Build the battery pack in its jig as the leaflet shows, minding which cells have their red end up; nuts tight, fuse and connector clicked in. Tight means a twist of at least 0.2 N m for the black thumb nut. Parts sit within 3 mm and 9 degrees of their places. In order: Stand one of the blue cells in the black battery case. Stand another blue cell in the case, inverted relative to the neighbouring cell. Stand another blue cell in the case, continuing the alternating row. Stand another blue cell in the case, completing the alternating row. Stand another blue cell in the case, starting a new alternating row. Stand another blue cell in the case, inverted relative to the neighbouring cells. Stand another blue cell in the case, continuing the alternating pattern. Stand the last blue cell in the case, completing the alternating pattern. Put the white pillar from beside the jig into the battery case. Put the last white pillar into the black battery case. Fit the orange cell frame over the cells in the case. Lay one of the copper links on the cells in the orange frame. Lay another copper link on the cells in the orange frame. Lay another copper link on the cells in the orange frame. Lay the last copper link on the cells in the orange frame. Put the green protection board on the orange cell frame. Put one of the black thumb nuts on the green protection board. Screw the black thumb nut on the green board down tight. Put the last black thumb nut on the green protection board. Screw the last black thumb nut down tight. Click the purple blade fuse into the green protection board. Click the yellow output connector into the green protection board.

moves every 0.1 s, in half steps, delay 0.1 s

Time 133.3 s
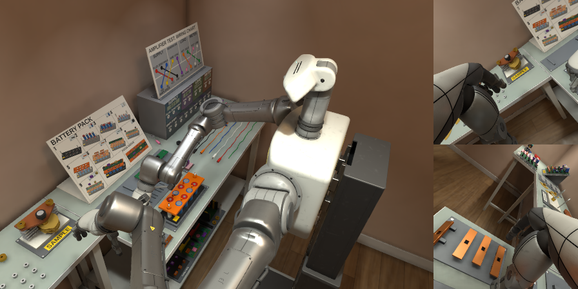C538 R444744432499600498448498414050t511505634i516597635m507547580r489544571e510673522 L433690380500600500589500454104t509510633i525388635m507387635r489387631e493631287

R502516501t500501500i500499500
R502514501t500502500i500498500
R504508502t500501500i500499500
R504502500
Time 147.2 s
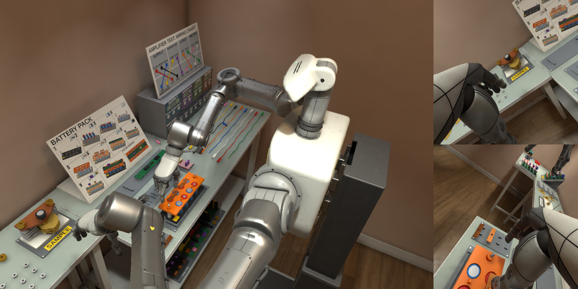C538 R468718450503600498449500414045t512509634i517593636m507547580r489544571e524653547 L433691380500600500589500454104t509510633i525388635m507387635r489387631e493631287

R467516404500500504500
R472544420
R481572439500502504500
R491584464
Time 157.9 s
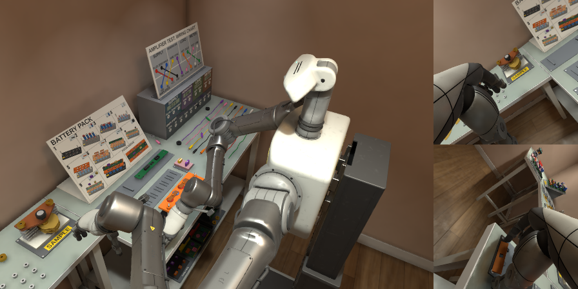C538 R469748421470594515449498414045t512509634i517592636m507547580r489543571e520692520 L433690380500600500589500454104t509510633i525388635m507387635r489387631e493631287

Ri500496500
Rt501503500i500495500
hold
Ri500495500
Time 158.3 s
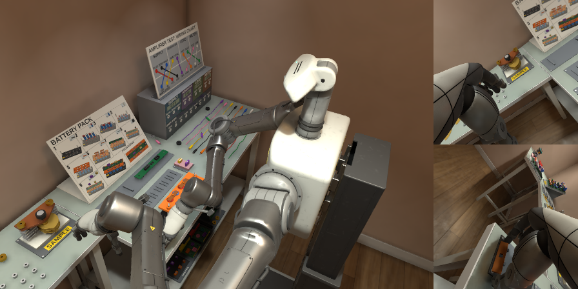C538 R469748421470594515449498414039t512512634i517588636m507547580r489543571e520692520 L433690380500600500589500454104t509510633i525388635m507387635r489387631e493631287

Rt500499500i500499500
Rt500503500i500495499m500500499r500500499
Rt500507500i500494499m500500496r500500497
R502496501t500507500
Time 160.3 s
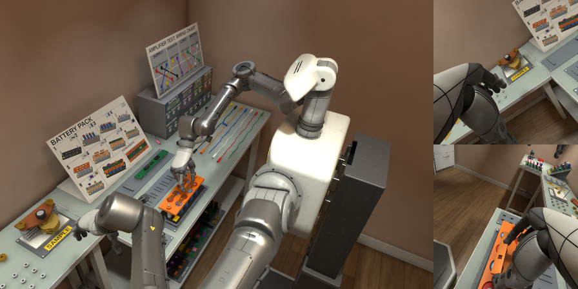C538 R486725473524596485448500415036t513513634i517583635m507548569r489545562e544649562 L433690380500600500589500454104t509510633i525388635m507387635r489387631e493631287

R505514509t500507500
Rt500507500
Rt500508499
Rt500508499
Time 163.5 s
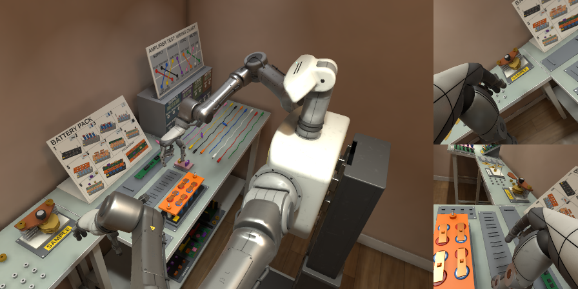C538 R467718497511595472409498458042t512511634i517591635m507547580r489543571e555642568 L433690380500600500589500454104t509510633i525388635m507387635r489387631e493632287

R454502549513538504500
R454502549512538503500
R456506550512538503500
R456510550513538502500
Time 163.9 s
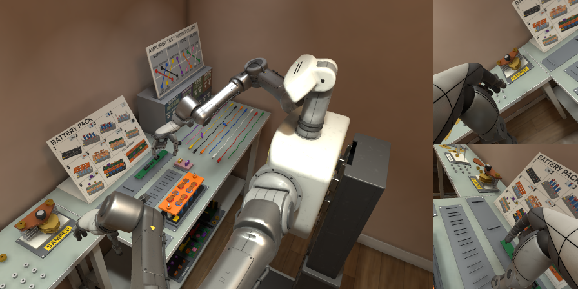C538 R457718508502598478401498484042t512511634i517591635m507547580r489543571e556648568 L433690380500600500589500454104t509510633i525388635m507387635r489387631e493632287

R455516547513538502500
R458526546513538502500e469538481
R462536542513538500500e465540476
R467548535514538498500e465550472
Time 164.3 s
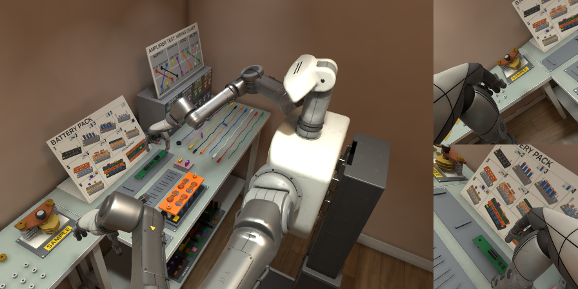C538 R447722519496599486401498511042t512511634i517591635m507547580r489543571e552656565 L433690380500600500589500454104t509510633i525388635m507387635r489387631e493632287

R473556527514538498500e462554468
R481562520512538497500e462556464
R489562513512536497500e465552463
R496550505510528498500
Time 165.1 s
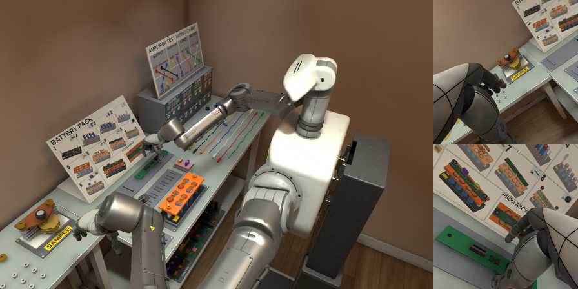C538 R440740526497600501413496550042t512511634i517591635m507547580r489543571e541672555 L433691380500600500589500454104t509510633i525388635m507387635r489387631e493631287

R503500499500500500500
hold
hold
R501508503t500499500i500498500
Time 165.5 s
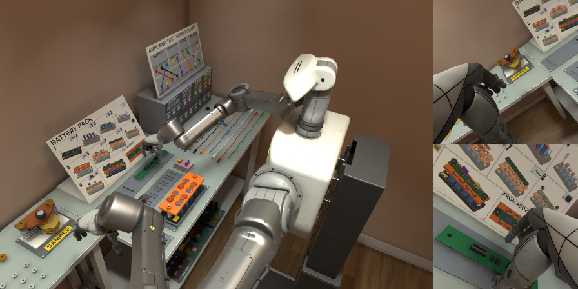C538 R439741526497600502414496551042t512511634i517591635m507547580r489543571e541672554 L433691380500600500589500454104t509510633i525388635m507387635r489387631e493631287

R501516503t501503500i500495500
R502518501t501506500
R502514501t502509500i500495500
R502514501t500502500i499495500
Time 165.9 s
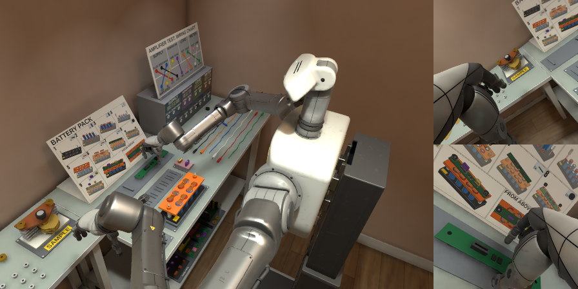C538 R439744526497600502414497551037t512513634i517587635m507547580r489543571e540674553 L433690380500600500589500454104t509510633i525388635m507387635r489387631e493631287

R502516501t500501500
R502518501t500501500i500498500
R502518501
Rt499500500i501498500
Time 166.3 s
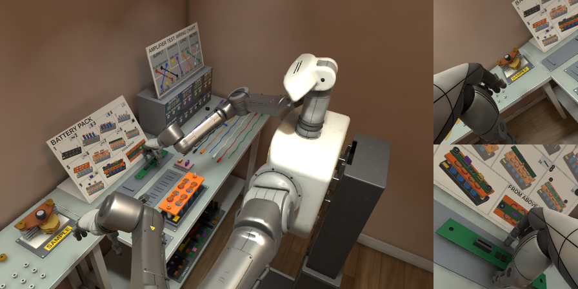C538 R439747526497600502414497551031t513517634i516582635m507547580r489543571e540676552 L433690380500600500589500454104t509510633i525388635m507387635r489387631e493631287

R504504502t500505499i501493499m500500498r500500499
R504504502500500500500t501509499i501490499m500500496r500500497
Rt500502500i499503500m499500500r500500501
Ri499502501m500500502r500500501
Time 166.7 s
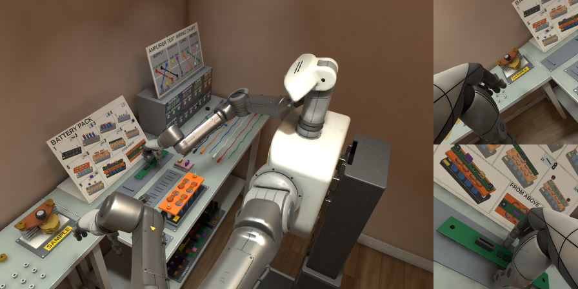C538 R439748526497600502414497550025t514520634i517575635m507547578r489543570e540677552 L433690380500600500589500454104t509510633i525388635m507387635r489387631e493631287

Rt500502501i499498501
Rt501504501i500495500m500500501
Rt501505500i500494499
Rt501506500i500494500
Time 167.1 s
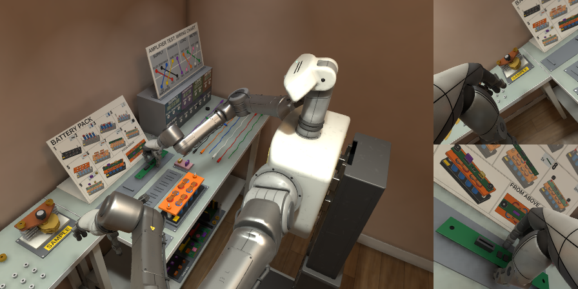C538 R439748526497600502414497550023t514522634i516575636m507547580r489543571e540676552 L433690380500600500589500454104t509510633i525388635m507387635r489387631e493631287

Rt501506500
Rt501506500i500495500
Rt500504499i500497499
Rt501508498i501493498m500500498r500500499
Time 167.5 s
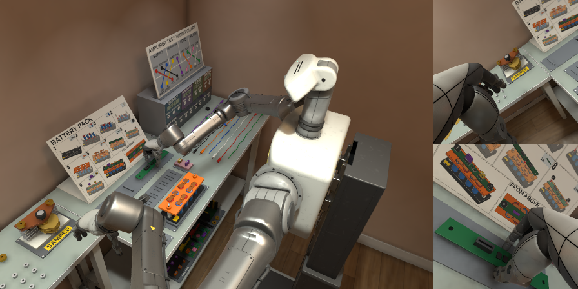C538 R439748526498600501414497550020t514523635i516571636m507547580r489543571e540676552 L433690380500600500589500454104t509510633i525388635m507387635r489387631e493631287

Rt501513497i501489497m500500496r500500497
R504502502t501514497r500500497
R504488502t501514497m500500497r500500497
R504470500t501514498i502489497m500500497r500500497e497480507
R513440486t501513498m500500497r500500497e497466514
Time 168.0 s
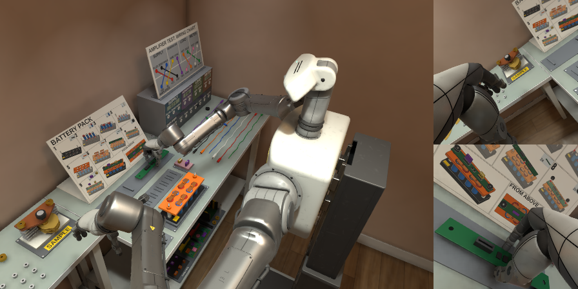C538 R439748526498600502414497550018t514524634i516569636m507547576r489543568e540676552 L433691380500600500589500454104t509510633i525388635m507387635r489387631e493631287

R526420466t501513498m500500497r500500497e500460518
R541426447t501513498m500500497r500501497
R551440431t501513498m500500497r500501497
R557458423t501513497m500500497
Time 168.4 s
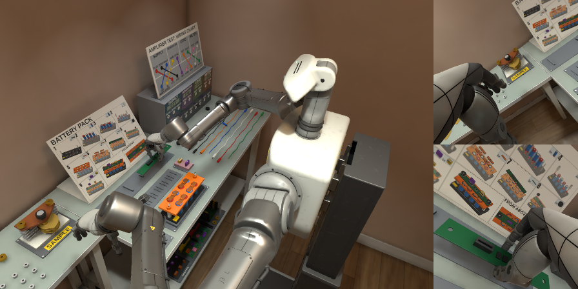C538 R445733518497600502414496550018t514524634i517569636m507547572r489544563e541669556 L433690380500600500589500454104t509510633i525388635m507387635r489387631e493631287

R561470421t501513497m500501497r500501498e492500494
R563476417t501513497e486504489
R563478415t501513497r499502499e481510484
R563480415t501513497m500501499e477518478
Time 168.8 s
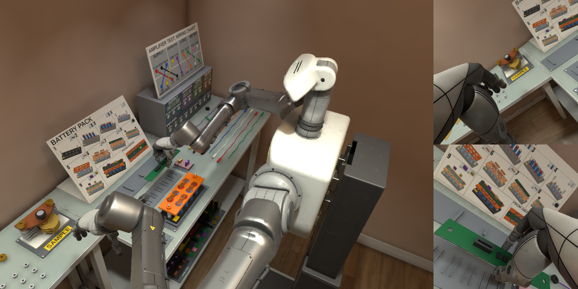C538 R457726501496600502414496551018t514525634i517570636m507548568r489545561e540669555 L433690380500600500589500454104t509510633i525388635m507387635r489387631e493631287

R563482415t501513498e473520473
R563484415t501513498e467522466
R563486417t501513498e466526461
R559492420t501513497e465532454
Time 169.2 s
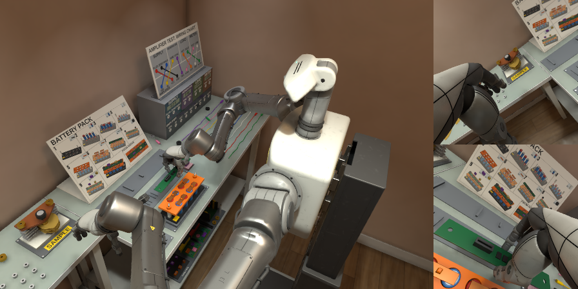C538 R470723483496600502414496551019t514524634i517570636m507549567r488547560e535674550 L433690380500600500589500454104t509510633i525388635m507387635r489387631e493631287

R556500427t501513497e467534453
R541508449t501513497e479528465
R521512475500500500500t501513497e490518480
R509510491t501513497
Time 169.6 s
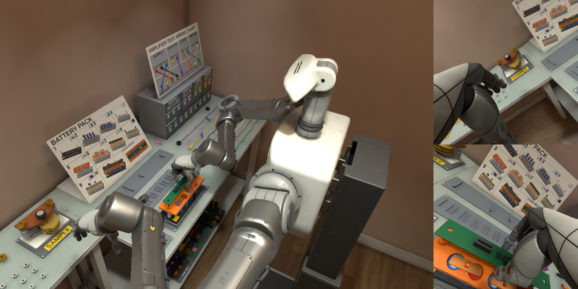C538 R479723470497600502414496551018t514525634i517570636m507549567r488547560e530680542 L433690380500600500589500454104t509510633i525388635m507387635r489387631e493631287

Rt501513497
Rt501513498
Rt501513498
Rt501513498
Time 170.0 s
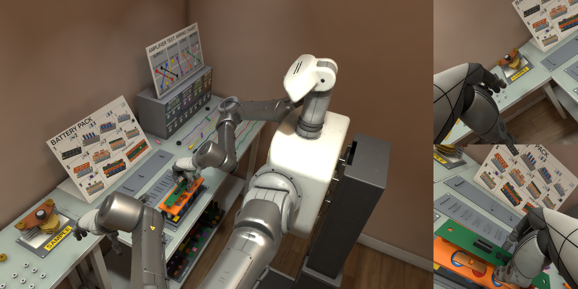C538 R480724470497600502414496551019t514524634i517570636m507549567r488547560e529681540 L433690380500600500589500454104t509510633i525388635m507387635r489387631e493631287

Rt501513497
R504500502497500501500t501513497
R500504504495500502500t501513497
R500508504495500502500t501513497
R501510503t501513497
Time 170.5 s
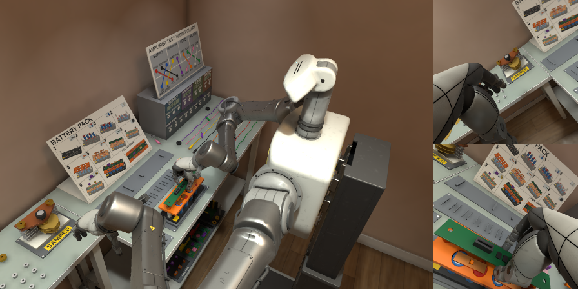C538 R479725470496600500414497551018t514525634i517570636m507549567r488547560e530682541 L433690380500600500589500454104t509510633i525388635m507387635r489387631e493631287

R502514501499500502500t501513497
R502518501t501513498
R504518502t501513498
R504514502t501513498
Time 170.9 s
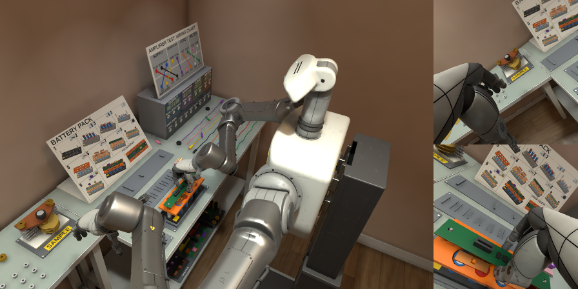C538 R479728470496600499414497551018t514525634i517570636m507549567r488547560e532684542 L433690380500600500589500454104t509510633i525388635m507387635r489387631e493631287

R504508502t501513497
R503502499t501513497
Rt501513497
Rt501513497
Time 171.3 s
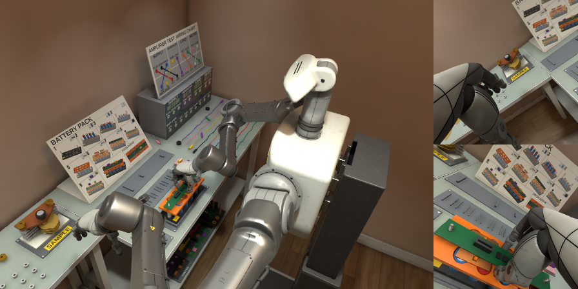C538 R479731470495600499414497551018t514525634i517570636m507549567r488547560e533685541 L433690380500600500589500454104t509510633i525388635m507387635r489387631e493631287

Rt501513497
Rt501506499i501494499
Rt500500501i500499500
R502496501t500499500i500501500
hold
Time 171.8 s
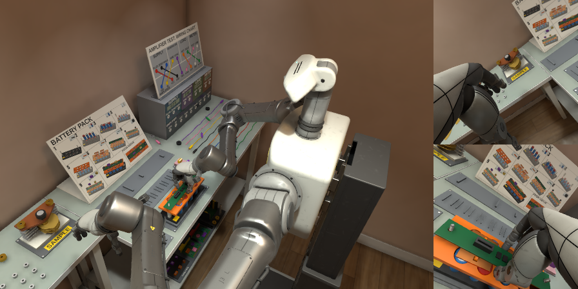C538 R479730470495600499414497551020t514524635i517570636m507549567r488547560e533685541 L433690380500600500589500454104t509510633i525388635m507387635r489387631e493631287

R504488502t500500499i500501499
R504476502t500499500i500501500e492484503
R504460502t499496500i500505500m500500501e486474502
R502446501t499495500i500509500m500499505r500498505
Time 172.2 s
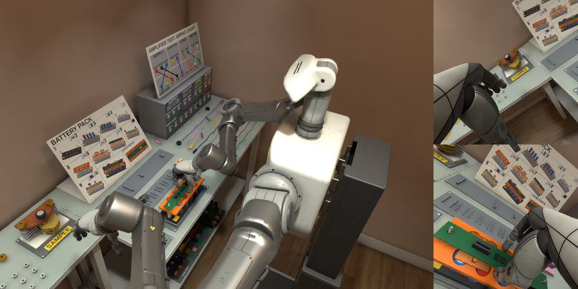C538 R479728470495600499414497551021t514523634i517572635m507549567r488547560e532683542 L433690380500600500589500454104t509510633i525388635m507387635r489387631e493631287

R505444522500504500500t500497500m500499506r501497507
R511454561500512500500t500501500m500500506r501497507
R517474593497516501500m500500506r500499505e561472563
R519492607497518501500m500499505r500500504e578474569
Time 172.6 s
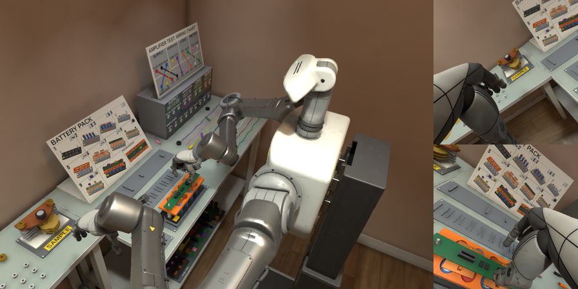C538 R480718476495600499416497554029t513519634i517580635m507548574r489543567e533678546 L433691380500600500589500454104t509510633i525388635m507387635r489387631e493631287

R519504612497518501500m500499504e587476564
R517510611497518501500e590478557
R516512608499518502500e589476550
R516512608499518502500m500500501e588476543
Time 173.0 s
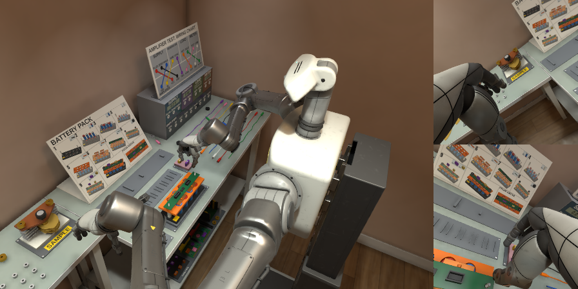C538 R483718499495600497424498565027t514520634i517581635m507547579r489543571e551673560 L433690380500600500589500454104t509510633i525388635m507387635r489387631e493631287

R518510609498520504500e586472537
R520512610498520504500e583470531
R518512609499518502500e576468526
R517512611499518502500e571472519
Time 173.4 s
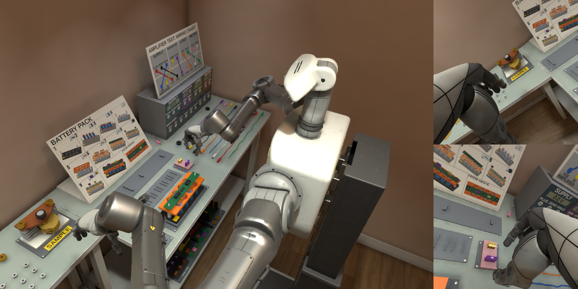C538 R486720519493600496432498573027t514520634i517581635m507547580r489543571e570667568 L433690380500600500589500454104t509510633i525388635m507387635r489387631e493631287

R518512609499518502500e565470516
R518510609498518504500e559472511
R516510608498518504500e554474508
R518510609498518504500e545478504
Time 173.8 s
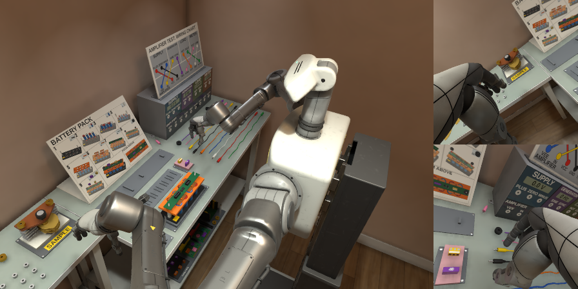C538 R490723545491600496444498583027t514520634i517581635m507547580r489543571e585660572 L433690380500600500589500454104t509510633i525388635m507387635r489387631e493631287

R518512609499520502500e536478504
R518512609499520502500e528482502
R516512608501518503500e526486501
R517510606500518504500e518492500
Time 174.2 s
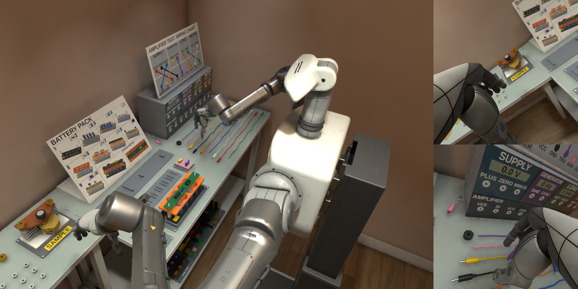C538 R493726568489599496456499590027t514520634i517581635m507547580r489543571e593655573 L433690380500600500589500454104t509510633i525388635m507387635r489387631e493631287

R518510609500518504500e513494500
R519512607501518503500e509496500
R519512607501518503500
R516510608501520503500
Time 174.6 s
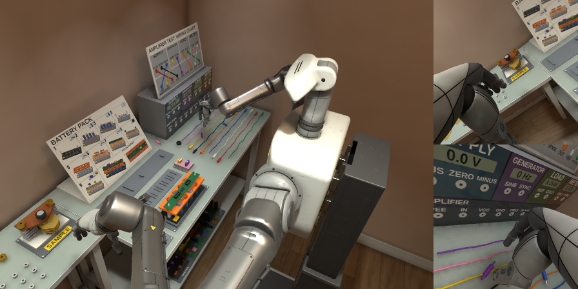C538 R496729592487599496468499595027t514520634i517581635m507547580r489543571e597653573 L433690380500600500589500454104t509510633i525388635m507387635r489387631e493631287

R516510608501520503500
R515512605501518503500
R515512605500518504500e478510500
R515510605500518504500
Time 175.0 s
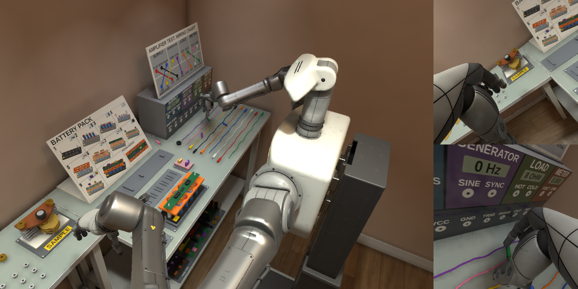C538 R500732615485599498481499598027t514520634i517581635m507547580r489543571e596654573 L433690380500600500589500454104t509510633i525388635m507387635r489387631e493631287

R515510605501518503500
R515514605501518503500
R515520603501518503500
R512528599502518501500
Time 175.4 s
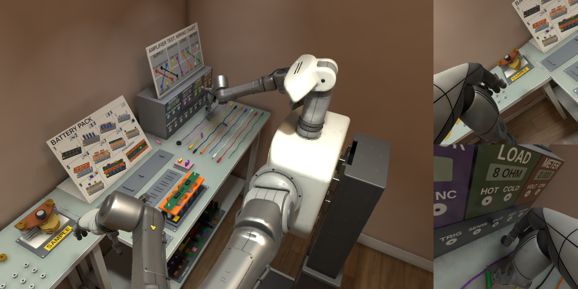C538 R503735638482598498494501600027t514520634i517581635m507547580r489543571e589658572 L433690380500600500589500454104t509510633i525388635m507387635r489387631e493632287

R505528576502516501500
R500524542504510502500
R499516515504506502500
hold
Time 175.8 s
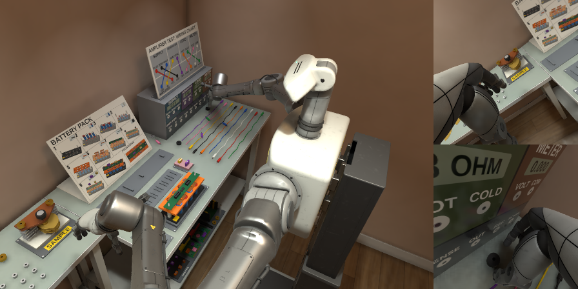C538 R504740655481598500505501600027t514520634i517581635m507547580r489543571e577665570 L433690380500600500589500454104t509510633i525388635m507387635r489387631e493632287

hold
hold
hold
hold
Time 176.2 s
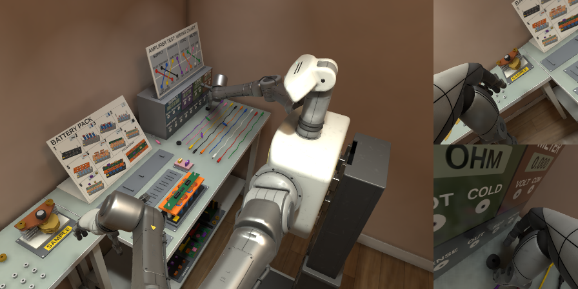C538 R504741655481598501506500600027t514520634i517581635m507547580r489543571e576667569 L433690380500600500589500454104t509510633i525388635m507387635r489387631e493632287

hold
R498496495
hold
R499498497
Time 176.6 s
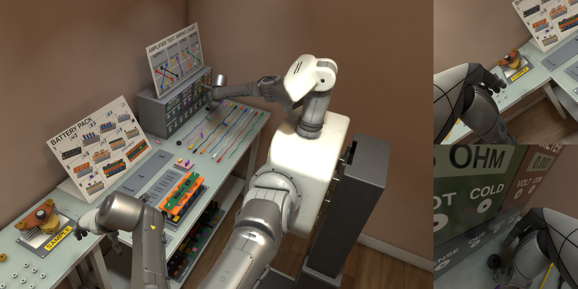C538 R504741655481598501506500600027t514520634i517581635m507547580r489543571e576667569 L433690380500600500589500454104t509510633i525388635m507387635r489387631e493632287

hold
hold
R499506497t500502500i499499500
R497516496
